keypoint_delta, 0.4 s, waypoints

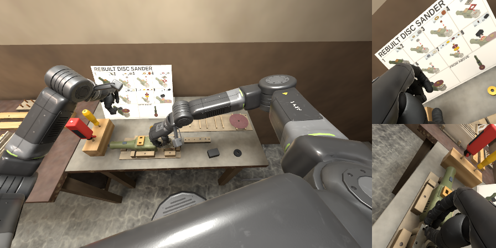R -114 547 284, 1 100 0, -100 1 -3, 2, tips 15 37 124, 24 53 126, 7 55 125, -10 40 64, -21 39 58. L -290 405 383, 0 100 0, 12 0 -99, 17, tips 17 -24 106, 17 -69 107, 6 -44 74, -10 -40 66, -22 -40 59. Base. Head -17 53. Camera 640, 0 81 59, 100 0 0

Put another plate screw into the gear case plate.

R501505500496501501505500501t500501500i500499500m500500500r500500500l500500501 L500500500501500496500500505t500500501i500500500m500500500r500500500l500500499 B500500500
